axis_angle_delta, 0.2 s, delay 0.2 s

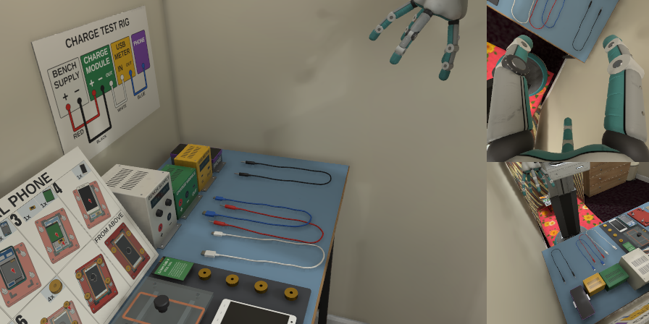R 346 -191 400, 35 -1 -94, -24 -97 -8, 158, tips 0 -90 147, 85 -28 147, 53 73 147, -53 73 147, -85 -28 147. Base. Camera 248 762 647, 42 -76 -50, -88 -47 -4

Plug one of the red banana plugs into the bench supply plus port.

position: 0.6 0.9 -0.1; rotation: -0.86 0.51 -0.10 0.6
base: 3.6 10.7 4.4
